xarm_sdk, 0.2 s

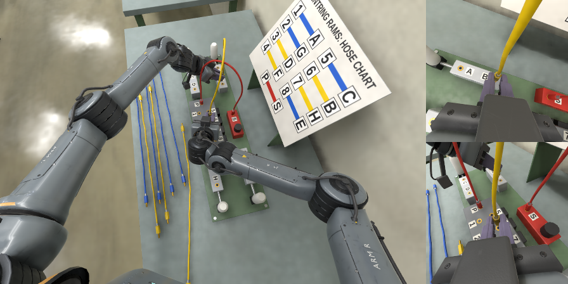R 551 131 110, 84 12 -52, 17 -98 5, 14. L 751 150 110, 45 -55 -70, -77 -64 1, 14. Base. Camera 214 16 754, 35 11 -93, 29 -96 0
right.set_servo_cartesian([551.3, 131.4, 109.6, 174.2, -58.2, 14.5])
right.set_gripper_position(123)
left.set_servo_cartesian([751.4, 150.1, 109.7, 179.4, -45.4, -49.7])
left.set_gripper_position(123)
base.move(0.0, 0.0, 0.0)

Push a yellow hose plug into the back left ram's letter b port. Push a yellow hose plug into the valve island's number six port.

right.set_servo_cartesian([552.3, 131.7, 109.6, 174.3, -58.2, 14.6])
right.set_gripper_position(0)
left.set_servo_cartesian([753.2, 148.8, 110.0, 179.5, -45.4, -49.7])
left.set_gripper_position(0)
